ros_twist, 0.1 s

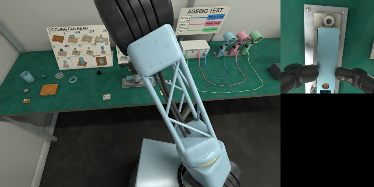R 618 357 64, 11 4 -99, 95 27 12, 24, tips 0 -26 158, 30 100 174, 0 22 160, -30 101 173. Camera 9 216 796, 54 10 -83, 18 -98 0

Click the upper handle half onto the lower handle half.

twist: {linear: {x: 0.004, y: -0.002, z: -0.004}, angular: {x: -0.10, y: 0.33, z: 0.00}}
gripper: {position: 0.009}
thumb: {thumb_x: 0.000, thumb_y: 0.000, thumb_z: 0.000}
index: {index_x: 0.000, index_y: 0.000, index_z: 0.000}
middle: {middle_x: 0.000, middle_y: 0.000, middle_z: 0.000}
ring: {ring_x: 0.000, ring_y: 0.000, ring_z: 0.000}
